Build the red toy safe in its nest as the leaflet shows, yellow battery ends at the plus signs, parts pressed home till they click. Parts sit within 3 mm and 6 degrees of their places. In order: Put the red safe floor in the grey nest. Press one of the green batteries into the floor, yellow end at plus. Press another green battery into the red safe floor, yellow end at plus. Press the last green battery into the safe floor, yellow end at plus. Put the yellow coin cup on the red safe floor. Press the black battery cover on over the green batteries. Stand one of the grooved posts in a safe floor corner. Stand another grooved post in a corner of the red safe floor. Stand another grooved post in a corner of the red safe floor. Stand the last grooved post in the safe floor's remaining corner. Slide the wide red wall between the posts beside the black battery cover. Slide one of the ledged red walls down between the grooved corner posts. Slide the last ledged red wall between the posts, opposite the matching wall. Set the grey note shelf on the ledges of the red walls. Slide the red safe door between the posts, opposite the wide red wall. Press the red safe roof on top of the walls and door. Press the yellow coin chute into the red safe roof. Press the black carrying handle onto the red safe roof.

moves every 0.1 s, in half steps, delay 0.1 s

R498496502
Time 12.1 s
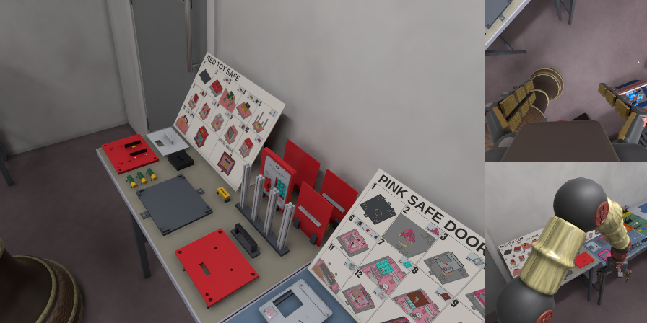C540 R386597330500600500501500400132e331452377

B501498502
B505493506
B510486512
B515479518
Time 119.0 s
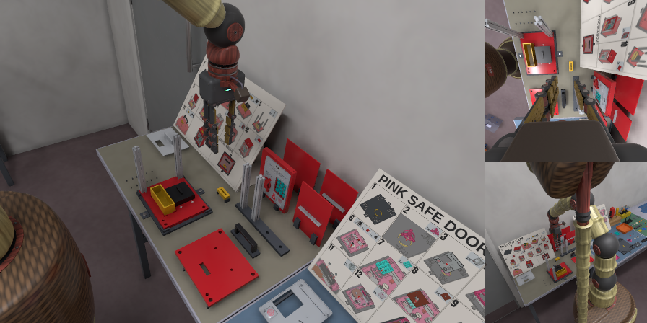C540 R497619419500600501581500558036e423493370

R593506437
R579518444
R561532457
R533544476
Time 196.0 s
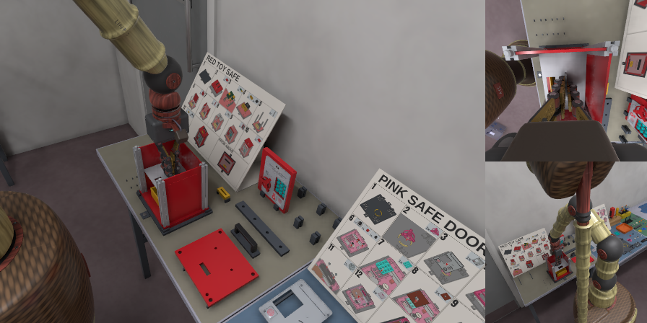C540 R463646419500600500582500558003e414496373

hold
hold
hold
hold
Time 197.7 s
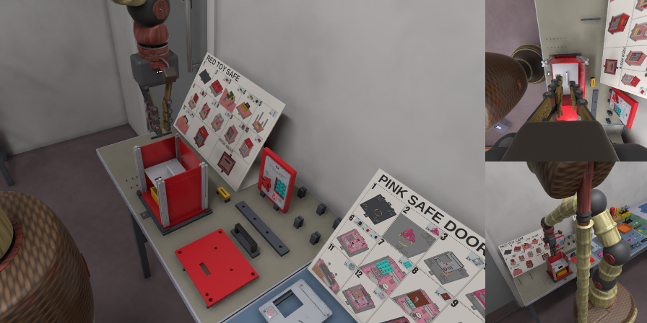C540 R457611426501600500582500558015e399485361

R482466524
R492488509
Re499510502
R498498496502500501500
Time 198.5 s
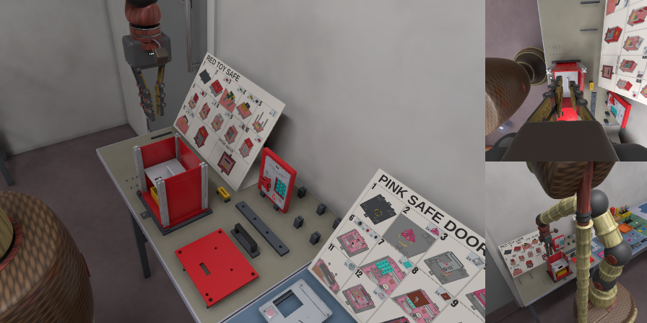C540 R454605430500600500582500558015e396484360

R554502467
R569524455
R581538448
R581542448
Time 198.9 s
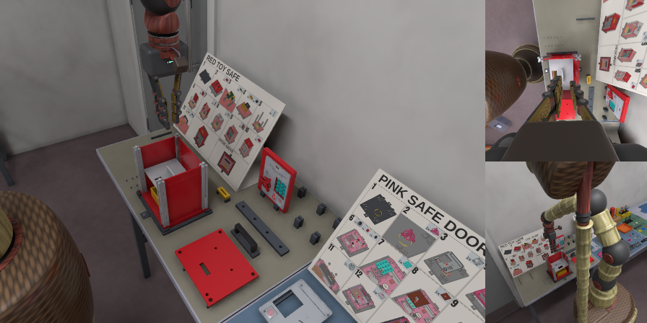C540 R465608424499600500582501558020e400485361

R578546449
R570550453
R551550467
R526546479
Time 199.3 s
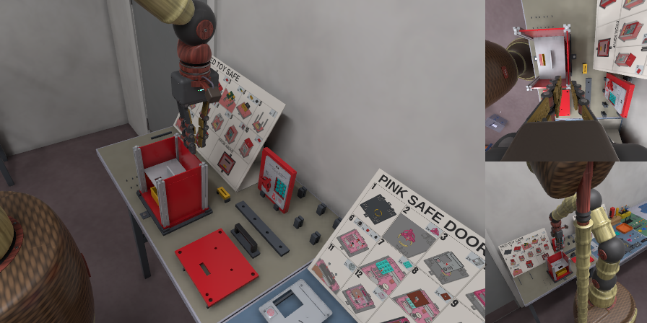C540 R481619414499600500582501558020e411489364

R508526491
hold
R499496497
hold
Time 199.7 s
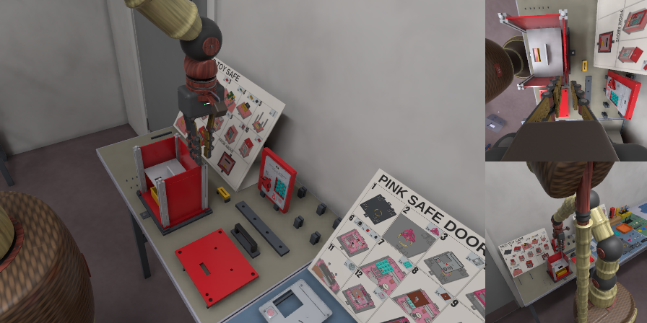C540 R483624413500600500582500558020e415491365

R499500497
R501510498
R499520497
R499516497
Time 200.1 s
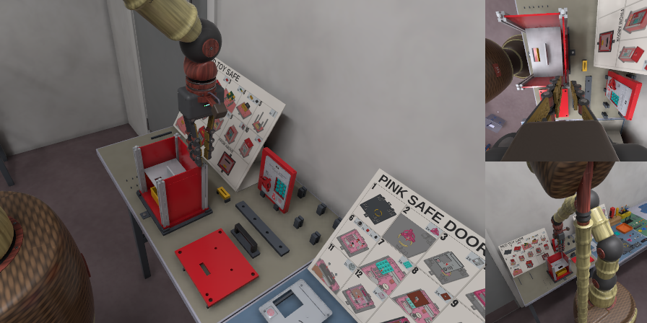C540 R483625413500600500582500558020e415491366

hold
hold
R498496496500500500488
hold
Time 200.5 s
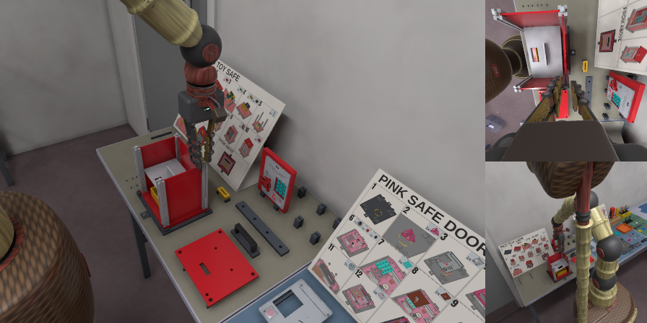C540 R483627413500600500582500558020e416492366

hold
hold
hold
hold
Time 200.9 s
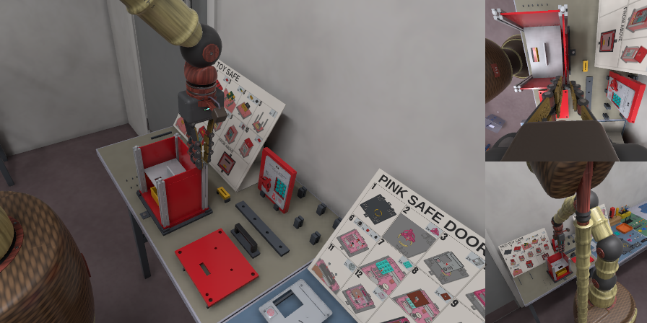C540 R483627413500600499582501558011e417492366

hold
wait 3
R499494497
hold
R498494499
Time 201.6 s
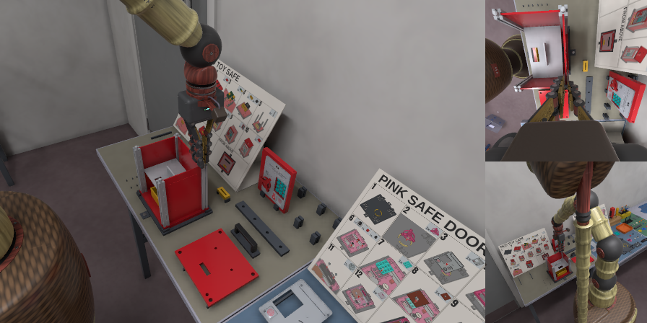C540 R483627413500600500582501558007e416492366

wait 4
R499496497
hold
R499500497
R499506497
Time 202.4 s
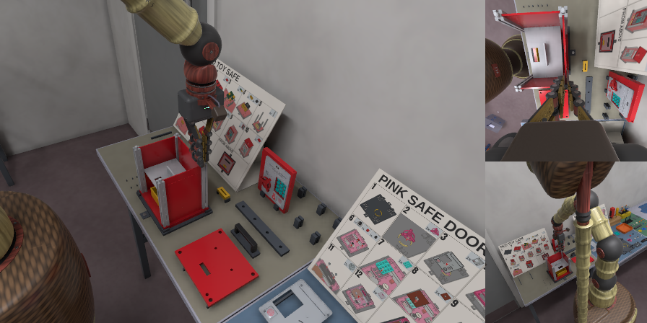C540 R483627413500600500582501558007e416492366

R499510497
R499512497
R498516496
R498518496500500500500
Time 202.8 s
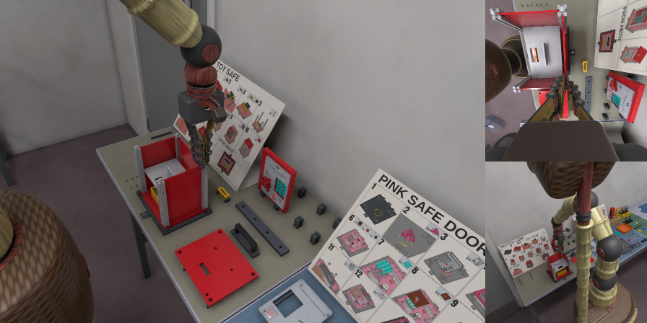C540 R484628413500600500582500558007e417492367

hold
hold
R498508496
R498500496
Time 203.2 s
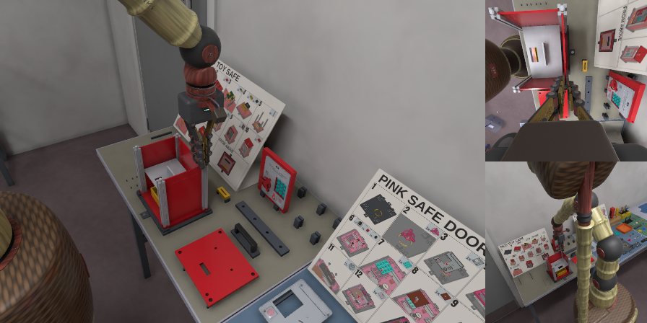C540 R484628413501600499582500558007e417493367

R498496496
R498494496
hold
hold
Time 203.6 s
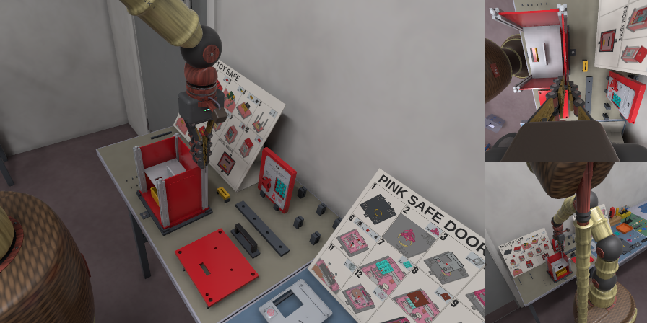C540 R484628413500600499582500558007e417492367

hold
R498496499500500500509
hold
hold
hold
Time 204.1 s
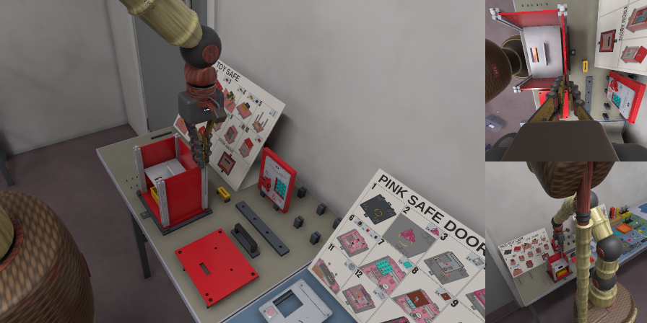C540 R483628413500600499582500558007e417492367

hold
hold
hold
hold
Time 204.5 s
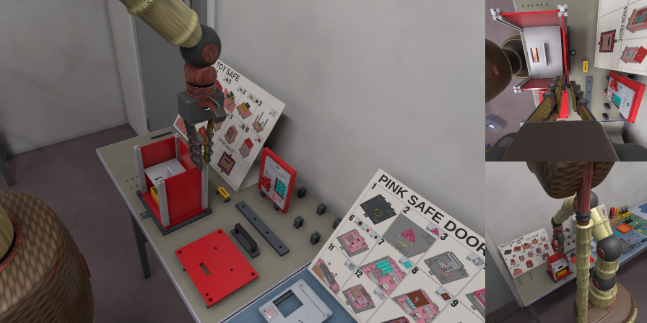C540 R483628413500600499582500558016e417492367

R496470499
R488442504
R466424518
R439426533
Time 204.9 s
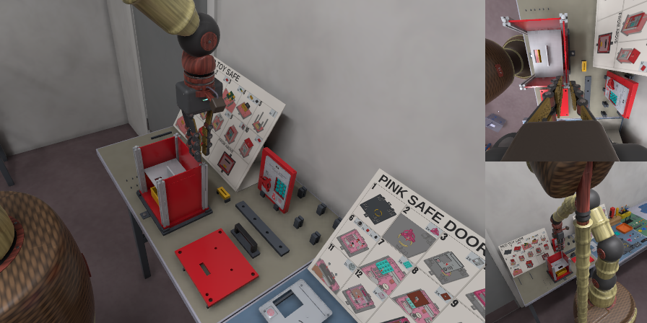C540 R482620414500600499582500558016e414490365

R423436547
R415448551
R413456550502500501500
R416462545
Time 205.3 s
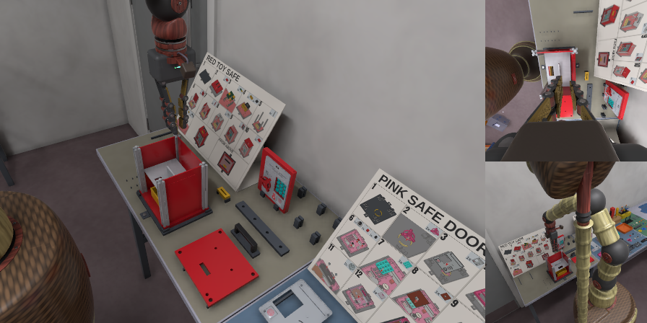C540 R465608424501600499582500558016e402485361

R434482533
R455502520
R478508507
R494502501
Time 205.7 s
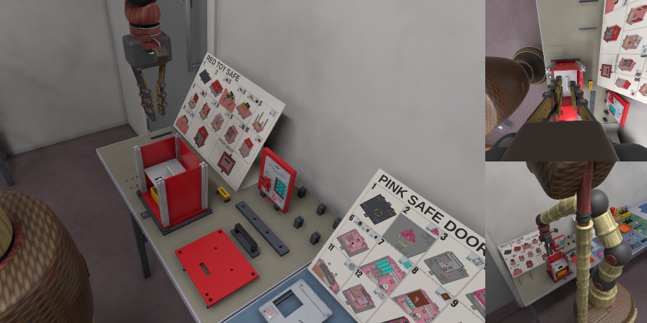C540 R453606431501600500582499558016e396484360

hold
hold
R501490481500500500504
R504488462
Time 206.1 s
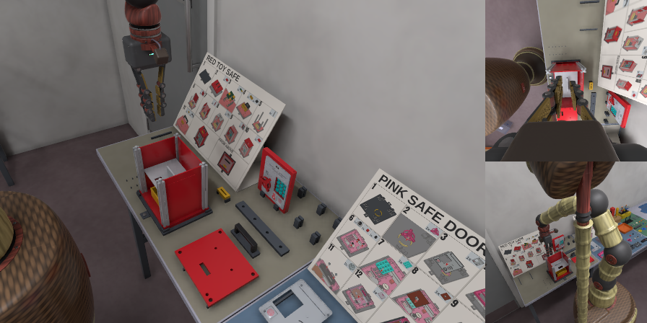C540 R453606430500600500582500558016e396484359

R509502436
R514522415
R518536406
R519542404
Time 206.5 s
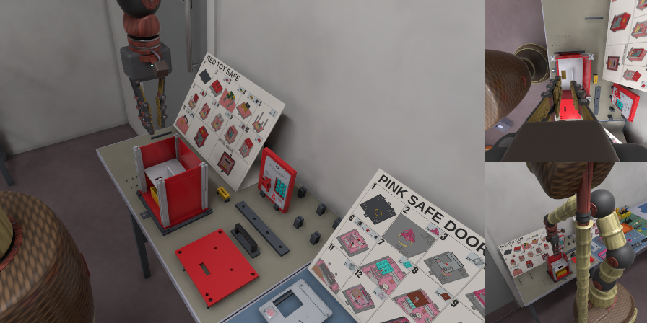C540 R456608417500600500582500558020e393483354

R517548407
R515552414
R510550439
R505544465
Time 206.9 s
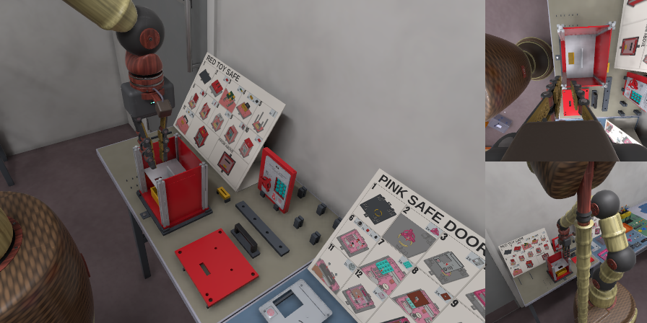C540 R459619399500600501582500557020e393484351

R503526485498500499500
R499508494
hold
hold
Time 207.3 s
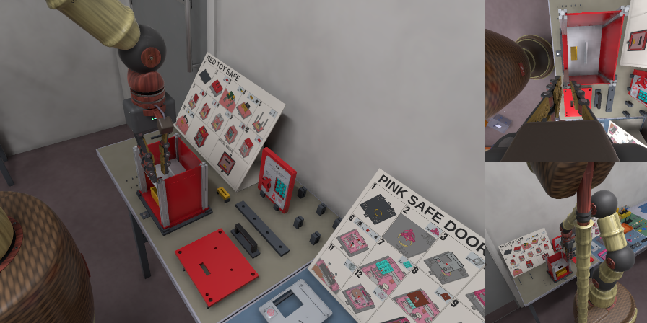C540 R459624396500600500582500558020e395485352

R499510497
R501522498
R501518498500500500488
hold
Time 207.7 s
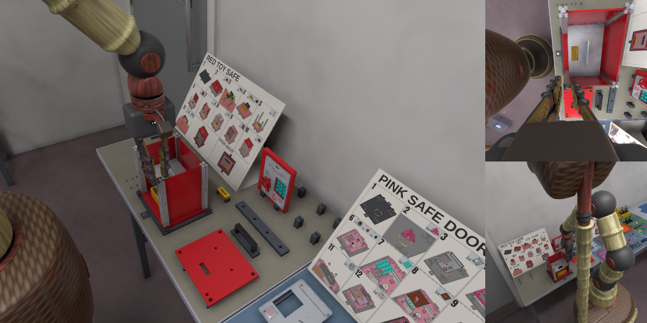C540 R460627396500600500582500558020e397486353

hold
hold
hold
hold
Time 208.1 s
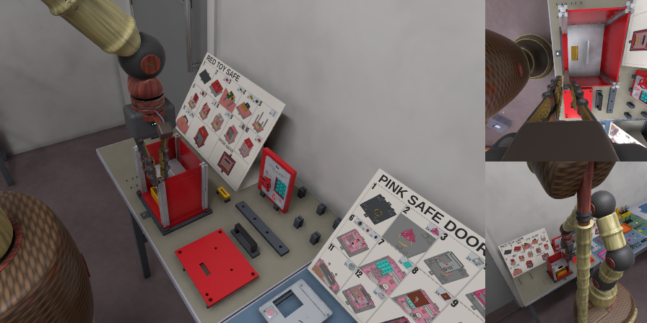C540 R459627396500600500582500558014e397486353

hold
R499498497500500500497
hold
hold
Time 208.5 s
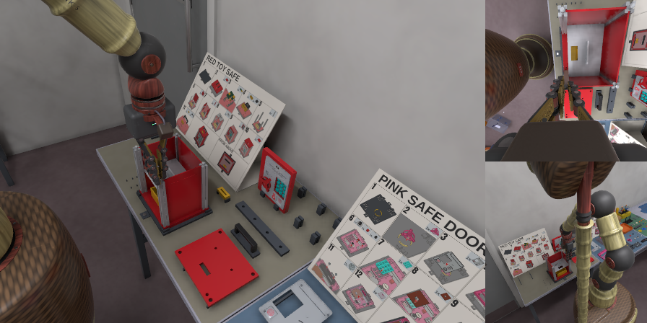C540 R460627396500600500582500558007e397486353

hold
hold
R499496497
R499494497
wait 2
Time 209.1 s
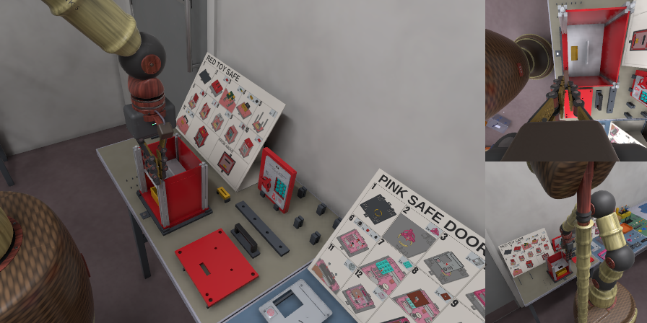C540 R460627396500600500582500558006e397486353

hold
hold
R499496497
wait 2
R499500497
R499504497
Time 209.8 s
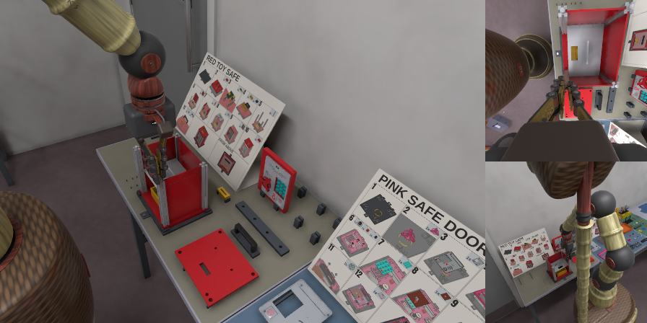C540 R460627396500600500582500558006e397486353

R499510497
R498516496
R498520496
R498520496
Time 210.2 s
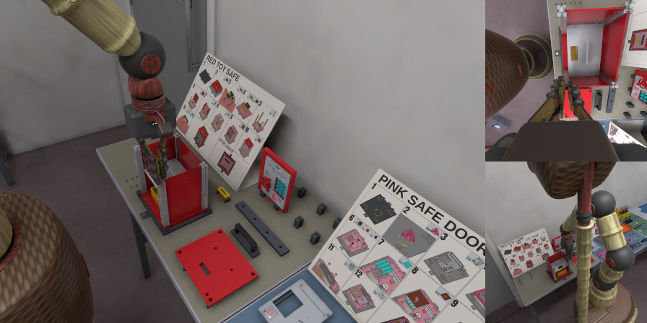C540 R460627396501600500582499558006e398486353

hold
hold
hold
R498508496
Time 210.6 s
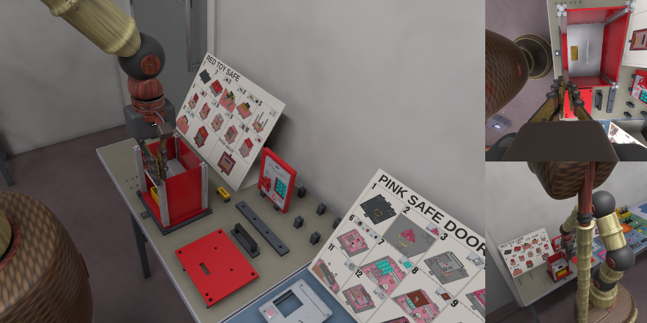C540 R460628396501600500582499557006e398486354

R498500496
R498496496
R498494496
hold
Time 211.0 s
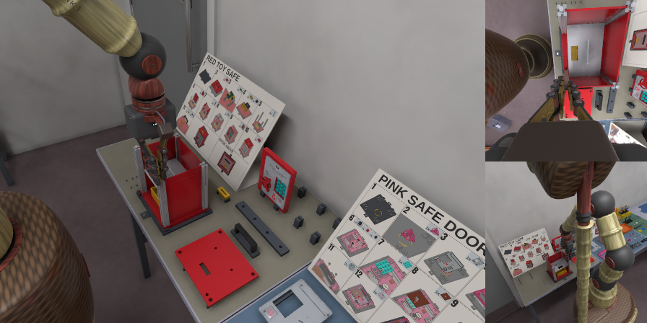C540 R460628396500600500582500558006e398486353

hold
hold
hold
R498492496
hold
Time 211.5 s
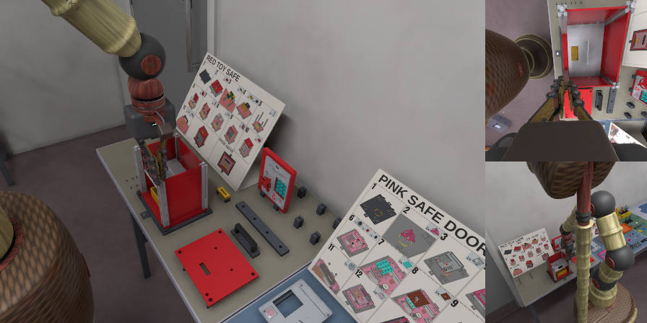C540 R460628396500600500582500558006e397486353

R498492496
hold
hold
R499494497
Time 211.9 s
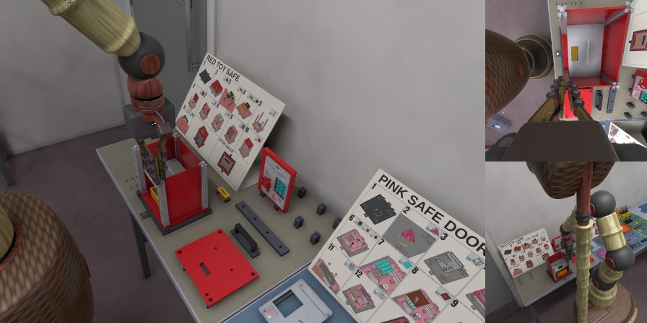C540 R459627396500600500582500558006e397486353

R499496497500500500510
hold
hold
Re500512500
hold
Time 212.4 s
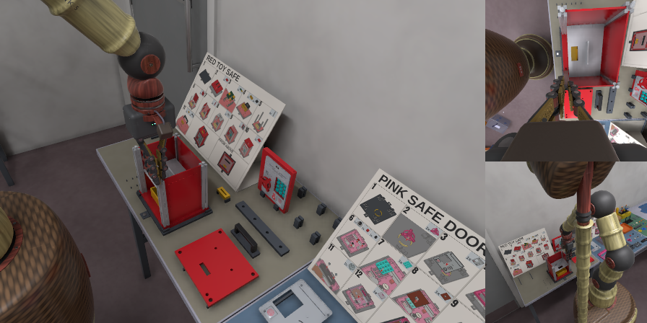C540 R459627396500600500582500558011e397486353

hold
hold
hold
hold
